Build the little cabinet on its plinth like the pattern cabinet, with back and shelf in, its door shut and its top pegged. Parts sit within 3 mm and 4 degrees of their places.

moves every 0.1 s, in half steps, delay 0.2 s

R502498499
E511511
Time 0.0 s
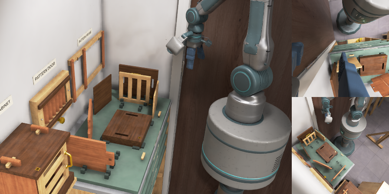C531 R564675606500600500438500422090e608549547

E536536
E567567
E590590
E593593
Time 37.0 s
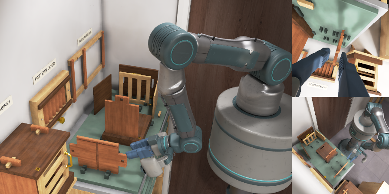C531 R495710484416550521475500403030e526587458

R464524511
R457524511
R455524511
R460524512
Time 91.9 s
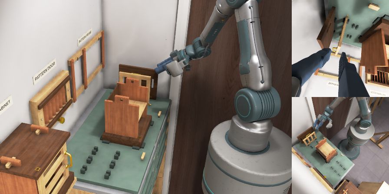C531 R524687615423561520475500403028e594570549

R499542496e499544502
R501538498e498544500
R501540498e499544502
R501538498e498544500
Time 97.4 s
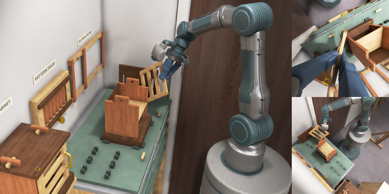C531 R530686594463593493422465448008e599587525

R504482446473522482500
R500482447475522482500
R495484447475522482500
R491486446474522483500
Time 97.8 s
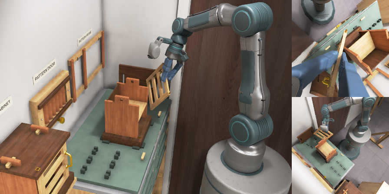C531 R532682583474594480411468468008e598587523

R486486448474522484500
R482488448475522484500
R475492450474524485500
R467496451474524484500
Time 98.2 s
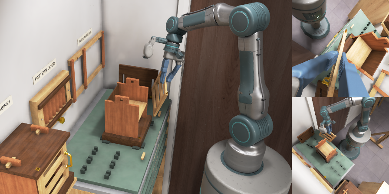C531 R530680573482592466403477489008e596587524

R460500452475524486500
R455504453474524485500
R453514455476524487500
R450526463479522488500
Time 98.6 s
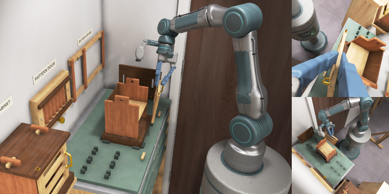C531 R523679563486587452401489509008e591589527

R460534478487514494500
R474534492494506499500
R487520499
R498506501
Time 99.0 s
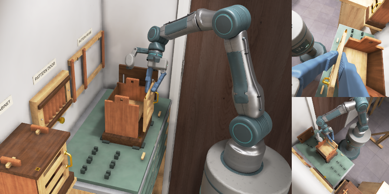C531 R512685555485580442403500524008e583592532

hold
hold
hold
hold
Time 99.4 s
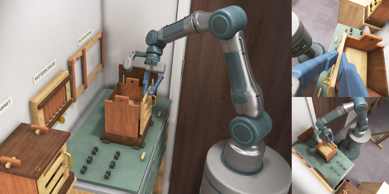C531 R511688555484579441403500525008e581593533

R502498499
R502498501
hold
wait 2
R500498498
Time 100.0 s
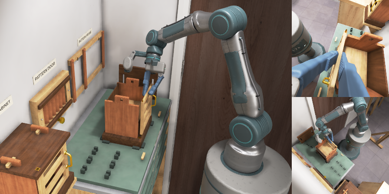C531 R511688556484579441403500525008e581594534

R497500497
R495502495
R495504495500498502500
R495504497
R497506497
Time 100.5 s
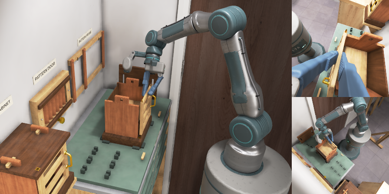C531 R510688555484579441403500525008e581594534

R500506498
R501508498
R503508497
R501508498
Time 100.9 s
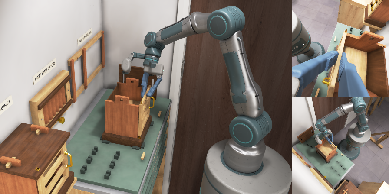C531 R509690555484579441403499524008e580594534

R502506500
R502506500
R502506500
hold
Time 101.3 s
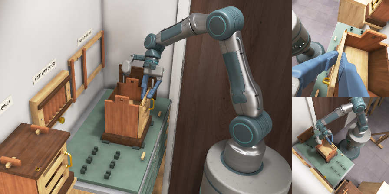C531 R509692555484579441403499524008e579595535

R501498498
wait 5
R502498500500500500516
hold
hold
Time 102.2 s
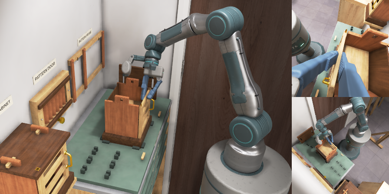C531 R509693555484579441403499524008e579595535

hold
R500498498
R494498499
R492488502
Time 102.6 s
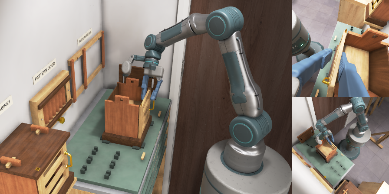C531 R509693555484579441403499524024e579595535

R497466505
R504444509502500501500
R509428520507498504500
R512432534513494509504
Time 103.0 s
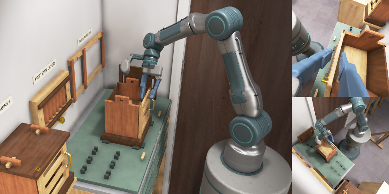C531 R508690556484579441403499524024e579595535

R515460548520490516500
R516490554525488522500
R518506556528488524500
R519510557530488524500
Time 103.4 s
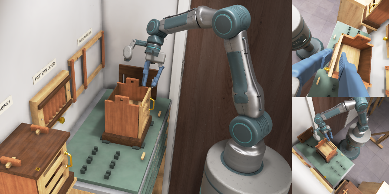C531 R510678563481583448402490520026e584592532

R520512559531488523500
R522510562530488522500
R523510565529488521500
R524508566530488521500
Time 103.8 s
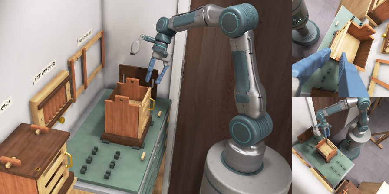C531 R514680575470588463405470507028e590590530

R528508570532488520500
R529506573531488521500
R531506575531488522500
R531506576530488521500
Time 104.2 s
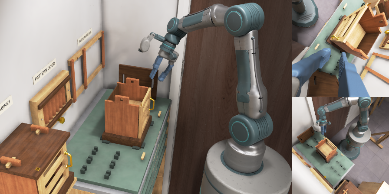C531 R519682590459589479411456490028e594589530

R531504571530488519500
R525502562532490519500
R521498552534490520500
R518496543534492521500
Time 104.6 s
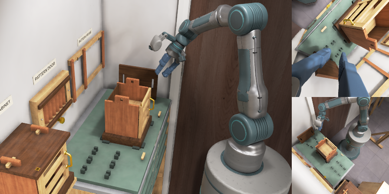C531 R525684606446584494420447472028e598589533

R516498536534492519500
R511498531534492519500
R508496526534492518500
R508494524534492518500
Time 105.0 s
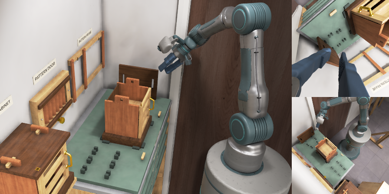C531 R529684617435575509430445454028e601589533

R508494520534492518500
R506494517534492519500
R503492514533494519500
R502492511534494517500
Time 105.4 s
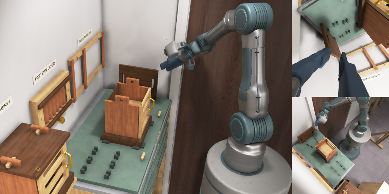C531 R531684623424562522441449437028e603589534

R501492509534492517500
R502492507534492518500
R503492508534492518500
R502492505536492519500
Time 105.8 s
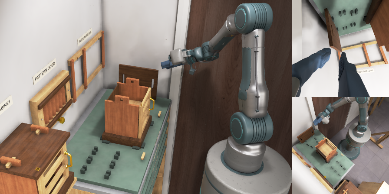C531 R532683626416545530450459423028e604590537

R500494504536492517500
R501494507534492516500
R501496507534492517500
R500500504534492517500
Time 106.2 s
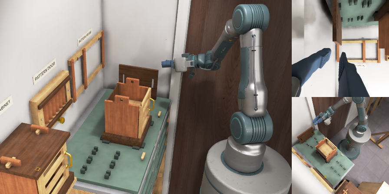C531 R532682628410526534459475412028e604593544

R498504504532492516500
R498510504528494515500
R494520504519496511500
R493522502509496506500
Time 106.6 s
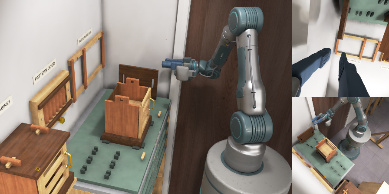C531 R532682630406507533466493406028e603599555

R494514497
R498502496502500499500
hold
R500496497500500500500
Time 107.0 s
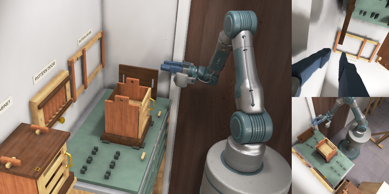C531 R531687631405500531469500405028e601605563

R500504498
R494522500
R488538502
R486550502
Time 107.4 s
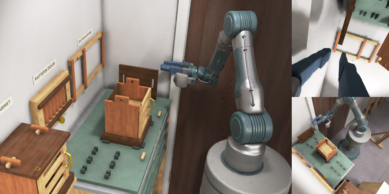C531 R531687631405500531469500405028e601605564

R485554503
R484556502
R483554500
R485554502
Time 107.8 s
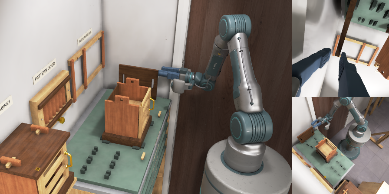C531 R528697632405500531469500405028e598612571

R486552503
R487544501
R490530498
R496514499
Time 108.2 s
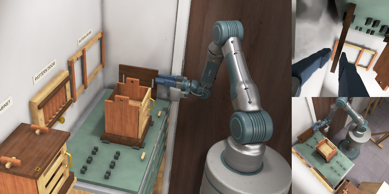C531 R525709633405500531469500405028e594621579

R500504500
R500500500
hold
hold
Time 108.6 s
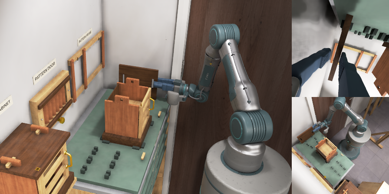C531 R523714633405499531469500405028e593625582

R502496499500500500472
hold
hold
hold
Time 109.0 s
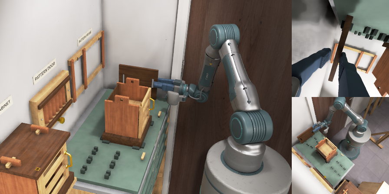C531 R523714634405500531469500405028e593625582

hold
hold
hold
hold
hold
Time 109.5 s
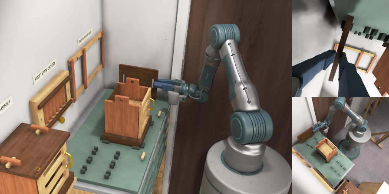C531 R523714634405500531469500405014e593625582

hold
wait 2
R499496496
hold
hold
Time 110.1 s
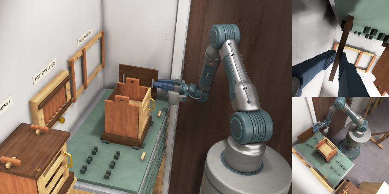C531 R523714634405500530470500405014e593625582

hold
R496486498498502495500
R492472502496502488500
R486458504493502478500
R485450505493504475500
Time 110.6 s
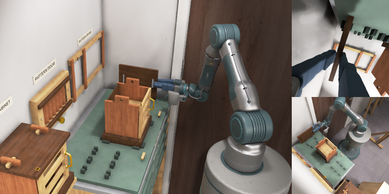C531 R523714634404501530470500404014e593624581

R482448505494504472500
R483448506493504473500
R482450509494504472500
R480452509494504472500
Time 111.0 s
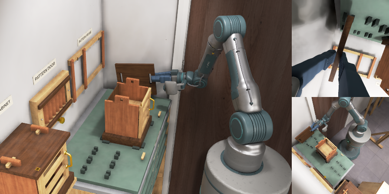C531 R519705634406521528471499404014e594610568

R477454508494502472500
R477456508494502472500
R477460508496502472500
R475462509496502472500
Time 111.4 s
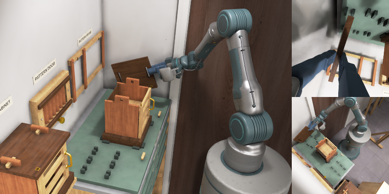C531 R515696636414543526471498404014e593601556

R475466508495502474500
R473468509496502474500
R473470509497502472500
R472474511497502472500
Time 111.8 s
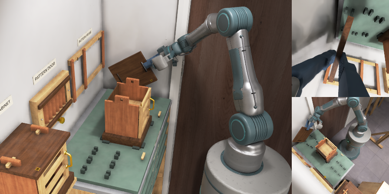C531 R509689638425563522471498404013e591598550

R472478511495502472500
R471480509495502472500
R473478509497502472500
R473472509497502472500
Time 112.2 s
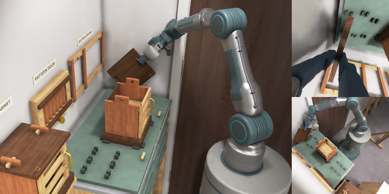C531 R503685640441579517471498404014e585600551

R473462507496502470500
R475452500498502469500
R478436471508506472500
R481426441516506478500
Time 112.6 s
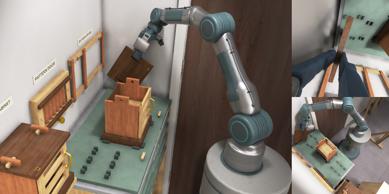C531 R497680642460591512470499405013e576607556

R486428418525506481500
R492442410527508481500
R491456406528508481500
R489460405529506480500
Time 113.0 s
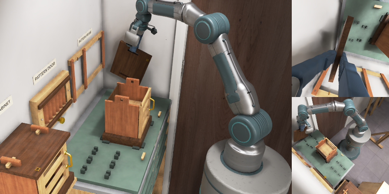C531 R493667633479595523466515407013e571603547

R488460403532506481500
R490454401532504482500
R492448402532502482500
R491444404533502484500
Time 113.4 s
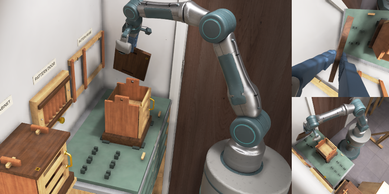C531 R491659613495589545465541416013e572596530

R491444407533500484500
R491446407533500484500
R493462408535500486500
R495480412536500486500
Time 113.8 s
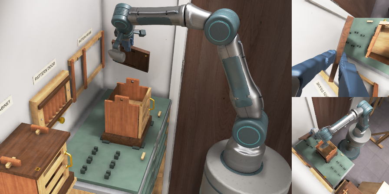C531 R489648593507576565470564429013e573592517

R496500416535500484500
R496516419535500483500
R495536421535500485500
R496546423536502485500
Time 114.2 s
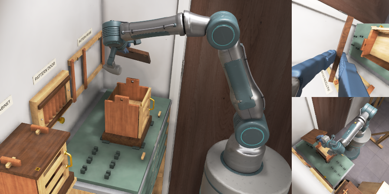C531 R487643574515555582478583448013e571592508

R499556424535502484500
R499564424535502484500
R499570426536502486500
R498572431534502486500
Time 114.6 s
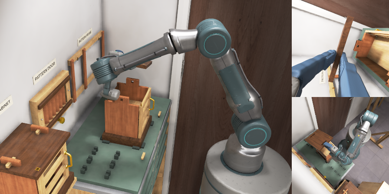C531 R485653557521530593488595472013e560598500

R499566443526502488500
R500560457520502491500
R503548479511502495500
R504536493
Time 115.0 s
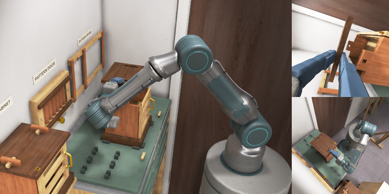C531 R484669542524506597498600495013e546609491

R504516501502500500500
hold
hold
hold
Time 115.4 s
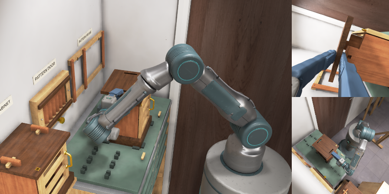C531 R484677539525501597500600499013e540615489

hold
R504496501504500499500
R505494503
hold
R505494503
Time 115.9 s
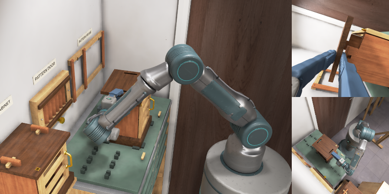C531 R484677539524500597500600500013e540615489

hold
R504496501
hold
R504498499504502499500
hold
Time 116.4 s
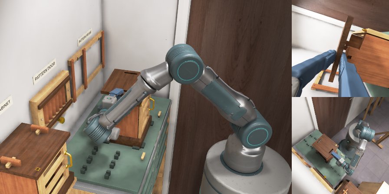C531 R484677540524500597500600500013e540615489

R502500500502504500500
R504500499502504500500
R504500499
R503498497504502499500
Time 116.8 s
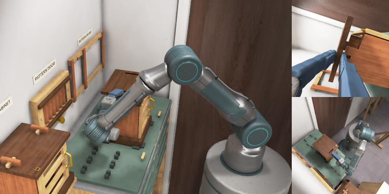C531 R484678539527500596500600500013e539616489

R503498497
R504500499502504499500
R504500499502504499500
R504500499
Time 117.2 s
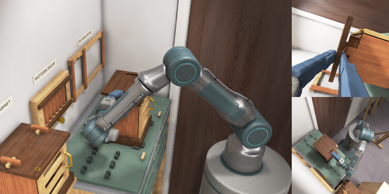C531 R484679539528500596500600500013e538617489

R502502499504502499500
R504506501
R503508501
R504508501
